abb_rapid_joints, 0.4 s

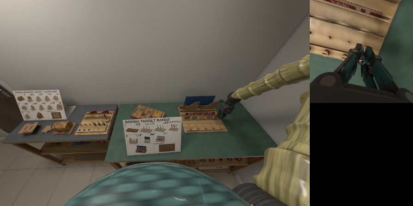R joints 127 44 -7 93 -39 -29 -2, 651 -637 920, 1 0 -100, -7 -100 0, 10. Torso joints 814. Base. Camera 131 -8 1665, 70 -5 -71, -8 -100 0
MoveAbsJ [126.8,44.1,-6.9,93.0,-39.4,-29.3,-1.6], vmax, fine, tool0;
g_MoveTo 9.8;
Set_torso [814.4];
Set_base [0.0,0.0,0.0];

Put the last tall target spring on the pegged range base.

MoveAbsJ [127.1,38.8,-5.8,95.9,-37.7,-28.7,4.9], vmax, fine, tool0;
g_MoveTo 0.0;
